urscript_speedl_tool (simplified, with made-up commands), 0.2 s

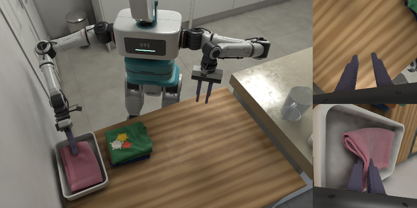R -422 1093 589, 28 69 -67, 26 -73 -63, 10. L 199 910 758, -5 98 -20, -97 0 24, 31. Base. Camera 1952, -2 78 63, 100 2 0

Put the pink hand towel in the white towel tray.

right: speedl(in_tool([-0.002, -0.001, 0.002, -0.03, -0.02, -0.02]), a=5)
right: rq_move(243)
left: speedl(in_tool([0.000, 0.000, 0.000, 0.00, 0.00, 0.00]), a=5)
left: rq_move(193)
set_base([0.000, 0.000, 0.00])
